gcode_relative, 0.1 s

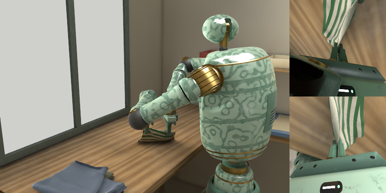R 385 -45 68, 7 -7 -100, 69 -72 10, 4. L 480 31 88, 18 -20 -96, -67 69 -27, 4. Base. Camera -359 1367 685, 52 -82 -25, -84 -53 -1

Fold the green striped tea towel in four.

T1 G91 G1 X1.8 Y-2.1 Z11.0 A0.0 B0.0 C0.0 S0.0
T2 G91 G1 X3.5 Y-3.2 Z11.5 A1.1 B1.0 C0.0 S0.0
